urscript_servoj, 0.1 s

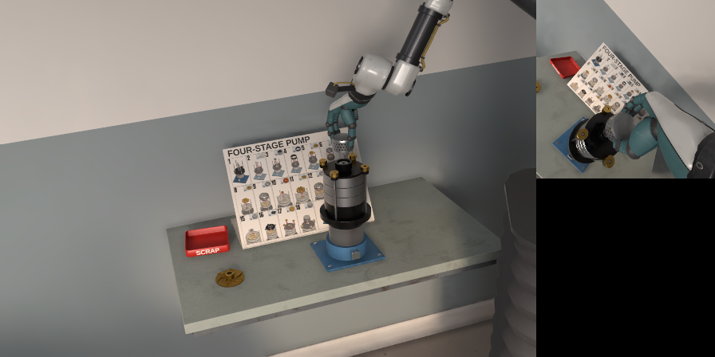R joints -46 145 113 52 -39 133, 514 -381 345, 0 0 -100, 72 -70 0, 46, tips 15 16 124, 24 77 125, 5 76 125, -10 42 56, -22 41 51. Torso joints 447. Base. Camera 259 943 880, 30 -85 -43, -95 -29 -9
servoj([-0.7975, 2.5227, 1.9794, 0.9001, -0.6738, 2.3286])
rq_move(133)
set_thumb([0.015, 0.016, 0.124])
set_index([0.024, 0.077, 0.125])
set_middle([0.005, 0.076, 0.125])
set_ring([-0.010, 0.042, 0.056])
set_little([-0.022, 0.041, 0.051])
set_torso([0.447])
set_base([0.000, 0.000, 0.0000])

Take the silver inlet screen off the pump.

servoj([-0.7935, 2.5036, 1.9780, 0.8918, -0.6735, 2.3091])
rq_move(172)
set_thumb([0.021, 0.067, 0.103])
set_index([0.022, 0.050, 0.118])
set_middle([0.005, 0.050, 0.115])
set_ring([-0.011, 0.043, 0.056])
set_little([-0.021, 0.041, 0.051])
